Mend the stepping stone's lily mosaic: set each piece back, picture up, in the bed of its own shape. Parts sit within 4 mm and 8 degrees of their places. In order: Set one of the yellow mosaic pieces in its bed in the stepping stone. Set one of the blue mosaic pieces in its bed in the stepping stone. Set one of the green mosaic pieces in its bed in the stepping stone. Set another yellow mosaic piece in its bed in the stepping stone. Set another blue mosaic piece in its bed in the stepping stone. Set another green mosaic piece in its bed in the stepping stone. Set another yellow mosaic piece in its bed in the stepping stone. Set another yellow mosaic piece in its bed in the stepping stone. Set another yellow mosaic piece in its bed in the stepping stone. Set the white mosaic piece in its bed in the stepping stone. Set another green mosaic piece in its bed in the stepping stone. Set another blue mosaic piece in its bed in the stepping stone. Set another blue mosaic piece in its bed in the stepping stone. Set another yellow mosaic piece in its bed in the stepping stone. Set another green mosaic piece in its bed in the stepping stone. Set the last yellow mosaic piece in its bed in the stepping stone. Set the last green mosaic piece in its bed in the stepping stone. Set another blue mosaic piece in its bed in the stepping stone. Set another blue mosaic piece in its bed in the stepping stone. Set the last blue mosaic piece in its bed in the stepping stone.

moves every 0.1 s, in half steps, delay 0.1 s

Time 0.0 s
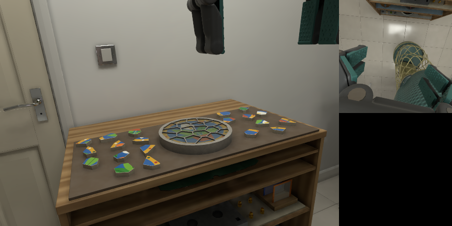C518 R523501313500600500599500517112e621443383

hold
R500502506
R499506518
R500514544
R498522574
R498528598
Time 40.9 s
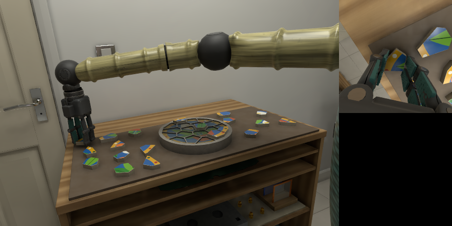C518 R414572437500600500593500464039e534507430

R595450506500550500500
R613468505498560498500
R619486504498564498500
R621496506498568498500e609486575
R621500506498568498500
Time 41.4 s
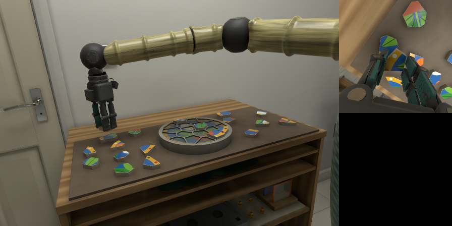C518 R439562438499600501567501426039e559496452

R621500506498568498500
R619500504498566498500
R621500504498566498500
R621500506498566498500
R621500506498568498500e611490535
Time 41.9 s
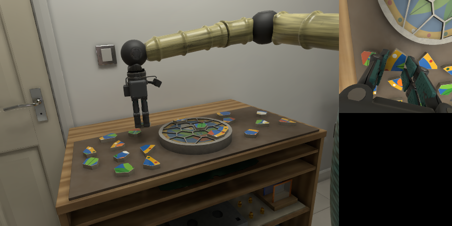C518 R471561439499600501511501401039e588491467

R621500504498568498500e611492529
R621500504498568498500e610490523
R621500504498566498500e612490517
R621500506500566498500e611488511
R621500506500568498500e615494507
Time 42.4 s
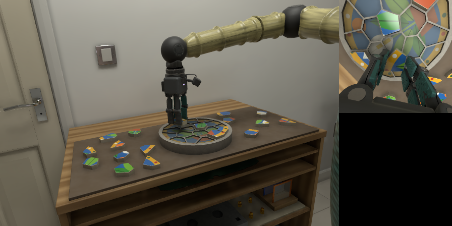C518 R504562440499600500451500413039e618488474

R617498504498566498500
R609504503498560496500
R597506504500554496500
R566510503500538498500
R540510501500522498500
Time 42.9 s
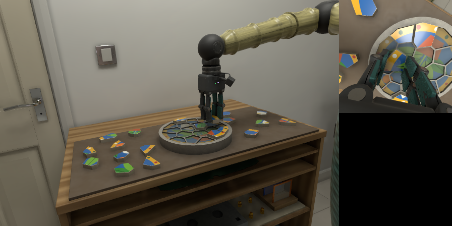C518 R536562441500600500410500457039e651487474

R516506501500510498500
hold
hold
hold
R500508500500502500500
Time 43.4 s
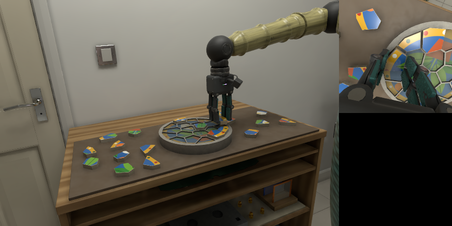C518 R539564441500600500407500464039e653487473

R500516498e502516504
R500518498
R500518498
R498512500
R498506500500500500510
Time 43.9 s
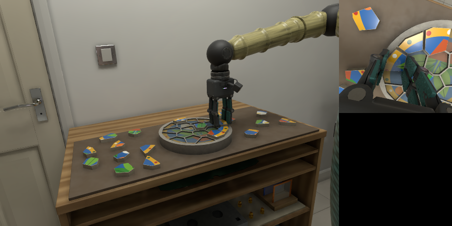C518 R539567441500600500407500464039e653490474

R500502498500500500507
hold
hold
R500498500
R500488500
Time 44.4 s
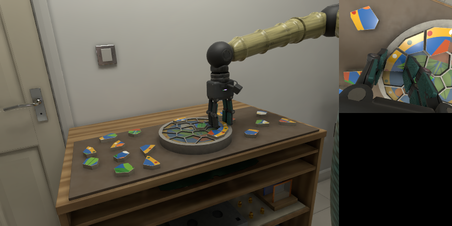C518 R539568441500600500407500464046e653490474

R504478502500496500500
R523478508500480500500
R547482516500462500512
R579490528500442500500
R601496534500424500500e620526474
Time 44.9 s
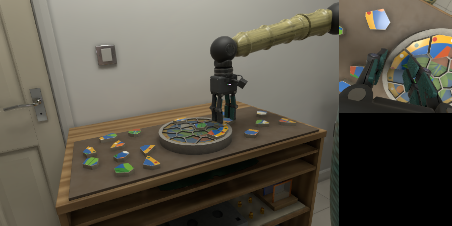C518 R546564444500600500416500446050e665489471

R607500537498418500500
R605504535500420500500
R599512534500422500500
R595526532500424498500
R574530526500442498500
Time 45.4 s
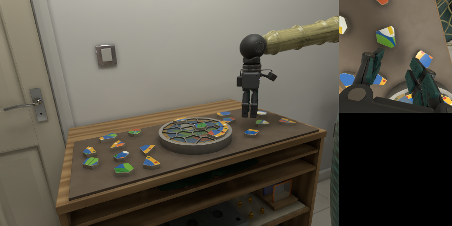C518 R572565453499600500467500405058e691495463

R544526516500464498500
R519516506500482498500
hold
R500498498502500500500
R498498500
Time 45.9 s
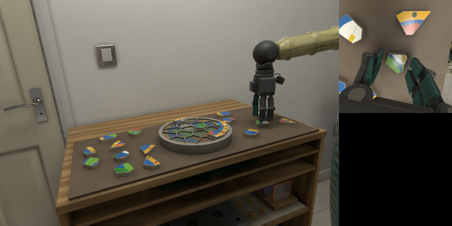C518 R584570457500600499498499400058e703499457

R498500500
R498506498
R500514496500498500500
R502518496
R502518498500498500500
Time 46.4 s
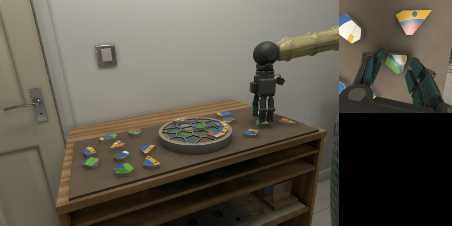C518 R583572457500600500498500400058e703499457

R500514498
R498506498500500500482
R498502498
R500500500
hold
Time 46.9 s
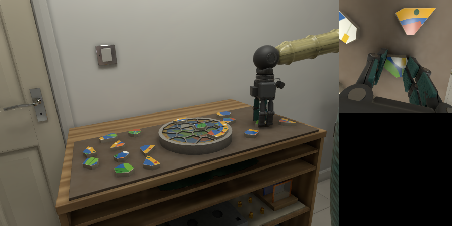C518 R584575456500600500499500400045e702500457

hold
R496488498500498500492
R490474497500494500500e492500505
R467456493500480500500e471490516
R441442487500462500500e442472529
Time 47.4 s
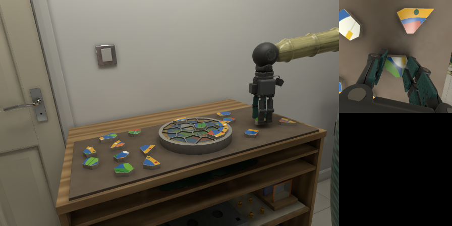C518 R581570456500600500506500400044e700499459

R412448481500444500500
R392462475500430500500
R381480474500424500500
R379494474500422500500e371484543
R381500474500422502500e370494533
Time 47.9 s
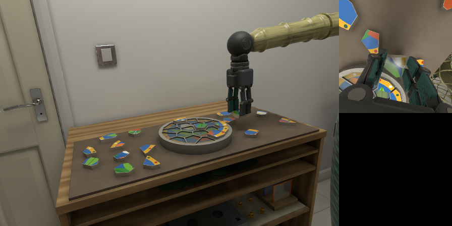C518 R553561450501600500564499423044e670491470

R381502472500420502500e374494527
R379500472500422502500e369496519
R379500474500424502500e375500512
R386502475500426502500e380504506
R398504478500432502500
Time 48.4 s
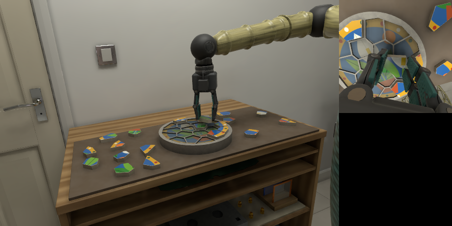C518 R523561443501600500598499479044e641490475

R424508484500450502500
R453512490500468502500
R480508496500484502500
hold
R500500500
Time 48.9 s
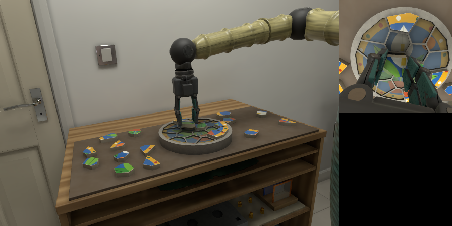C518 R509563440500600500599500514044e623491475

R500500500
hold
R500504500500502500500
R500510500
R500514498500502500500
R500514498
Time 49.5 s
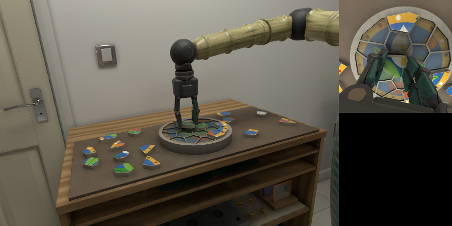C518 R509565440500600500599500512044e622492475

R500510498
R500506500500500500510
R500502500500500500506
hold
hold
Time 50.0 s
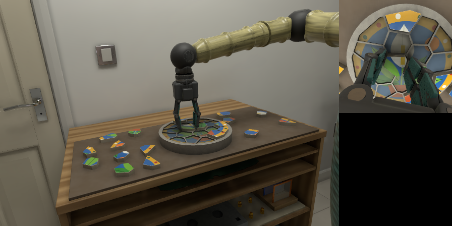C518 R509567440500600500599500512051e622492475

hold
R496496498
R490490497
R469486491500496500500
R444484483500490500497e445498493
R416488475500486500500e417502487
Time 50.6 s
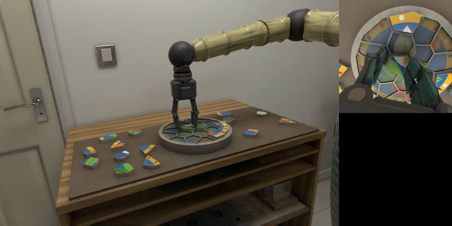C518 R504565439500600500599500514050e616491474

R397496472500484500500e398504480
R389500469500482500500e389504473
R385500465500480500500e387508467
R387500467502480502500
R385500467502480502500
